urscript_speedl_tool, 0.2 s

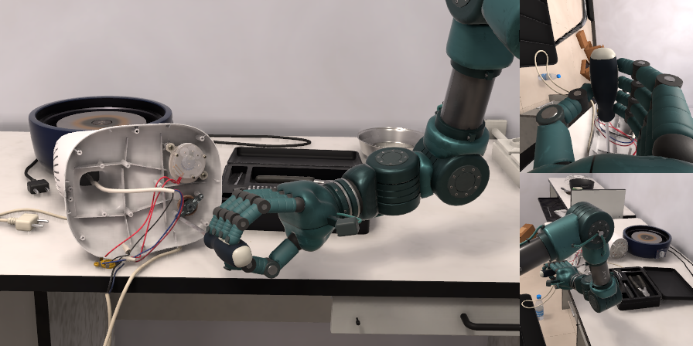R -27 427 954, -88 21 -43, -25 -97 5, 24, tips 0 -24 145, 35 18 146, 12 19 146, -12 18 146, -35 16 146. Camera 510, 1 33 94, 100 -2 0

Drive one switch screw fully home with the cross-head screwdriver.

speedl(in_tool([0.004, 0.000, 0.001, 0.18, -0.01, 0.01]), a=5)
rq_move(236)
set_thumb([0.000, 0.000, 0.000])
set_index([0.000, 0.000, 0.000])
set_middle([0.000, 0.000, 0.000])
set_ring([0.000, 0.000, 0.000])
set_little([0.000, 0.000, 0.000])
